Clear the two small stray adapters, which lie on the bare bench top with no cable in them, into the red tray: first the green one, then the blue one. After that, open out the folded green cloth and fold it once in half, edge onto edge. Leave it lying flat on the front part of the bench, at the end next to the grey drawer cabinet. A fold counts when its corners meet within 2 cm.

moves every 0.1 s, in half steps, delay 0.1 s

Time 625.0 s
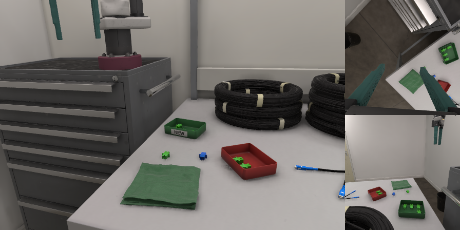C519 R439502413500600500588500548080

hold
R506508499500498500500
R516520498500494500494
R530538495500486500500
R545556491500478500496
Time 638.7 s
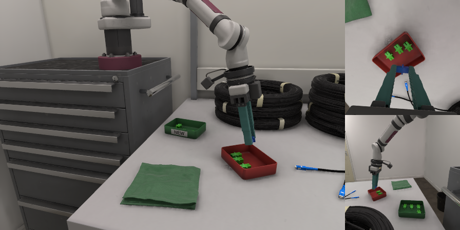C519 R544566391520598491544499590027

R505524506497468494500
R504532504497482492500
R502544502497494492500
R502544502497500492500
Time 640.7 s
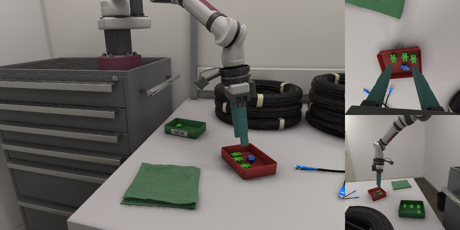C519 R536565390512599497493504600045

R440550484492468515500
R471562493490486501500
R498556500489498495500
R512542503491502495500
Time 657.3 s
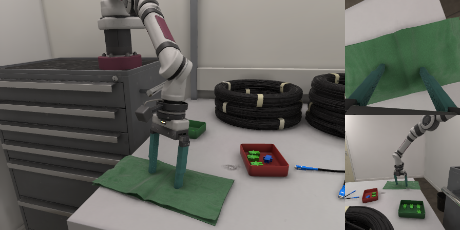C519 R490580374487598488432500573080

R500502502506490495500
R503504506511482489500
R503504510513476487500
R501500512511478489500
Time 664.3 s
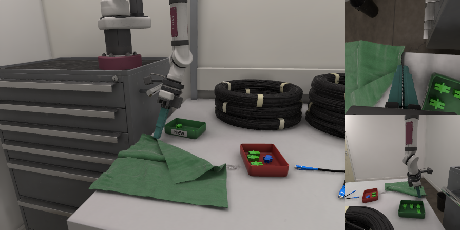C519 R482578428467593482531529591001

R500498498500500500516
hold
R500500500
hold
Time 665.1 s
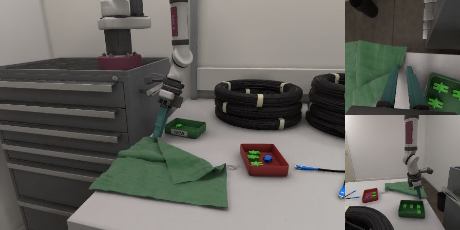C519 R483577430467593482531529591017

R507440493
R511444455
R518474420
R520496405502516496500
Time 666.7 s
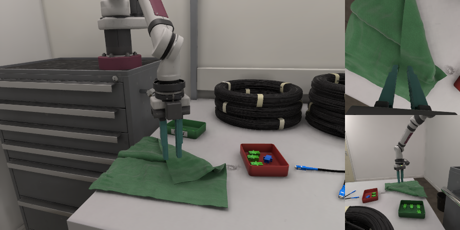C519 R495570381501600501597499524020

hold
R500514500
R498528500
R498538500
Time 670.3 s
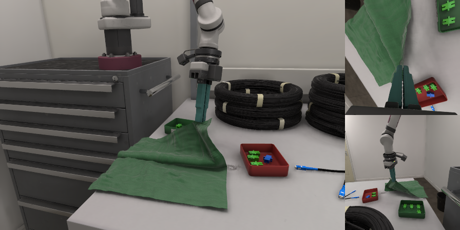C519 R513555401487596477572526564002

R537546542487468511500
R534552541487468511500
R532556539487468511500
R530556537489470511500
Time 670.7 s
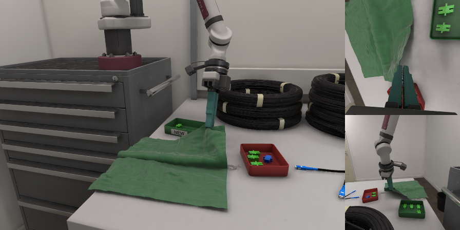C519 R522565412485592464552539576002

R528552533489472511500
R523542526491476509500
R518532518492482505500
R509518511496490502500
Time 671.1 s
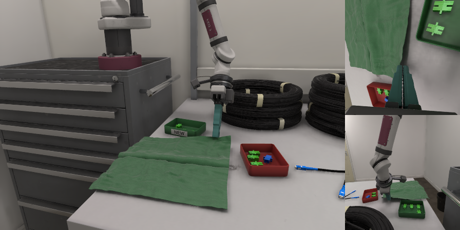C519 R527575418485587454532548581002

hold
hold
hold
R500500500500500500516
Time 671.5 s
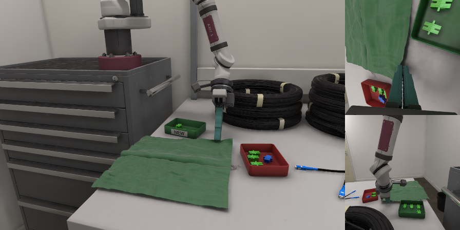C519 R529578420487586452528550582002

hold
hold
hold
hold
hold
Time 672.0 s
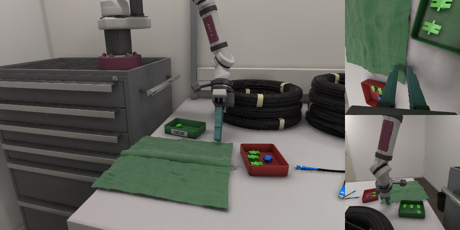C519 R529578420487586452528550582018

R500500504
R504500518
R507496523506500501500
R506482517521502506500
R501470506531504511500
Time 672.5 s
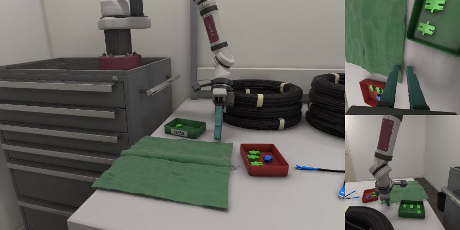C519 R529577422486587453528549582018

R498466498537506512500
R491470493537506508500
R482474484528504501500
R465482470517502494500
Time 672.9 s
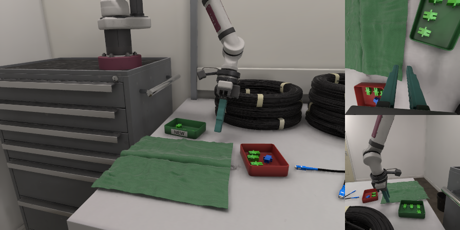C519 R529571423479594475529531591018

R443492452511500487500
R427498437506500481500
R418500428504500479500
R416500426504500479500
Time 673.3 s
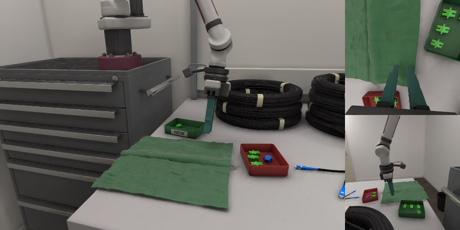C519 R518569413487598484531519593018

R416500426504500479500
R416502426502502480500
R416502424502502480500
R416500426502500480503
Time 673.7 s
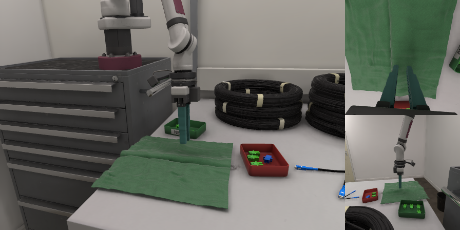C519 R501569399502599487534511593018

R416500426504500479500
R416502426504500479500
R416502426502500480500
R416502428502500480500
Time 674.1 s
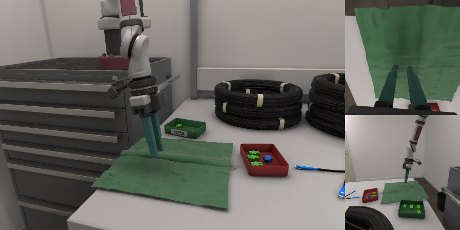C519 R484569383517598490536503593021

R420500430502500480500
R429500437502500482500
R447502453501500488500
R467502469501500492500
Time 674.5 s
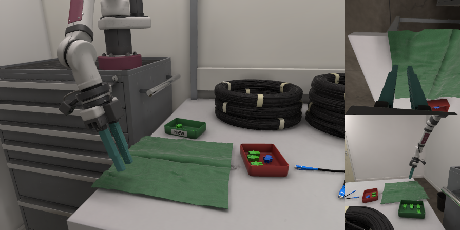C519 R468569369532595493536495593021

hold
hold
R500500500
hold
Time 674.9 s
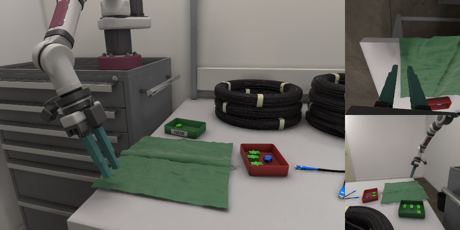C519 R463569365535593493536493593021

R500506498
R500520500498500498500
R500532500497500494500
R500538500497502494500
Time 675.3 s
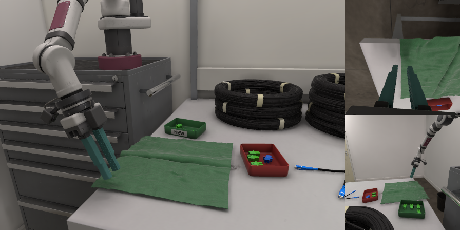C519 R463571365535593493535494593021

R500540498498502496500
R500536498
R500528500500500498479
R500514500
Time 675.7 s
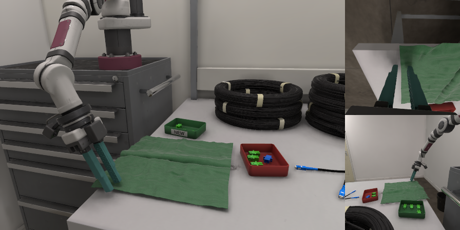C519 R463578365538592491536494593021

hold
hold
hold
hold
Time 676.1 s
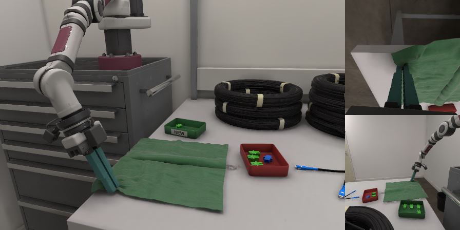C519 R463580365539592491536493593003

hold
hold
R500502502
R502492504
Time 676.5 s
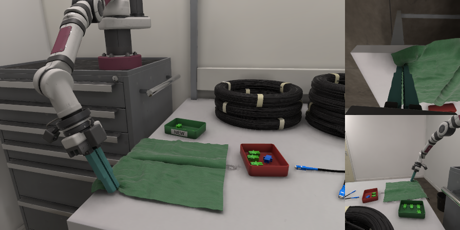C519 R463580365539592491536493593003

R503482508
R503474508
R501476508
R501484506
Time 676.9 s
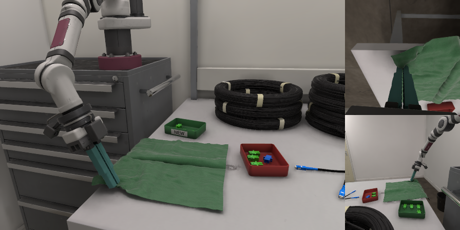C519 R463577366539592491536494593002

R500494502
hold
hold
R507488509498500504500
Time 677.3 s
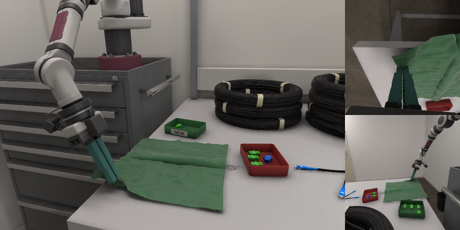C519 R463575367539592492536493593002

R514474519499500508500
R520454534499500514500
R525440546502498518500
R530432553502498522500
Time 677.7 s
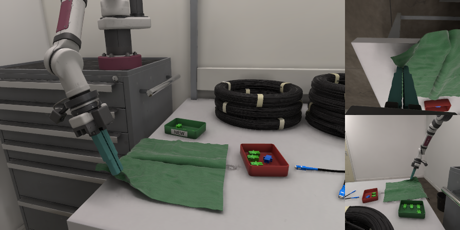C519 R466570370534594490537497593002

R530432557502498522500
R530434559500500522500
R529436563500500522500
R527442568502498522500
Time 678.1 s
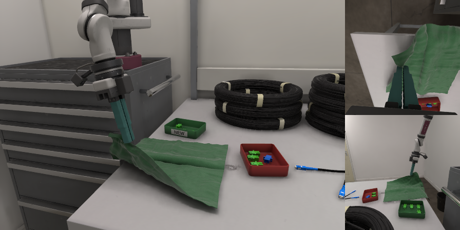C519 R472556381519598489536503593002

R526452572502498522500
R523480580502500522500
R517508585502500520500
R511536581500500522500
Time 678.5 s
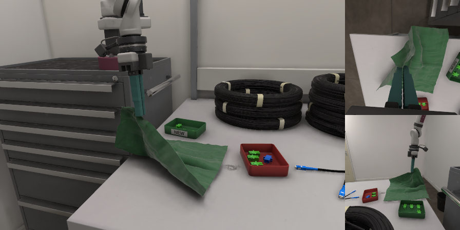C519 R477547396504599489535509593002

R506554574501500524500
R503566568501500524500
R499568564500500522500
R498564557498500518500
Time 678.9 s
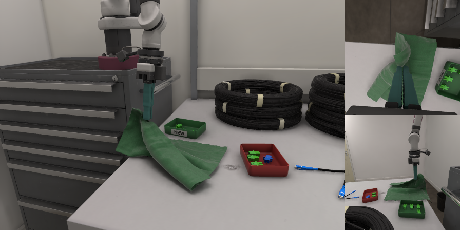C519 R478557412488599490533514593002

R495560551498500516500
R495558545500500516500
R494554541500500516500
R495546533499500514500
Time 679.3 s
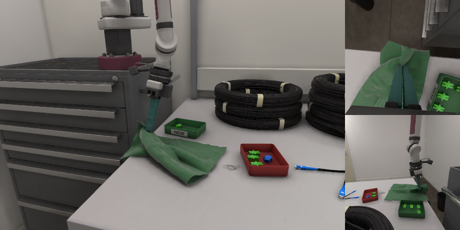C519 R478570422475596489530519593002

R497536524499500510500
R499520514
R500508504
hold
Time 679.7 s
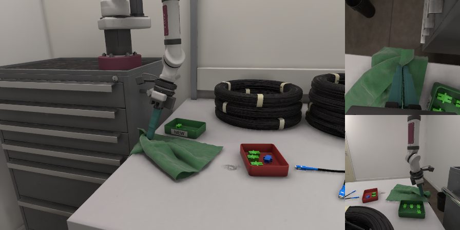C519 R477578428468594488529522593002

R500500500
hold
hold
hold
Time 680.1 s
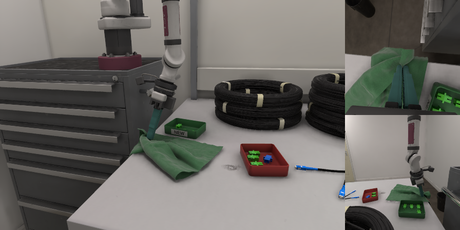C519 R477578428468594488529521593002

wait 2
R505500512
R510500523
R515500531
R513500529502500500516
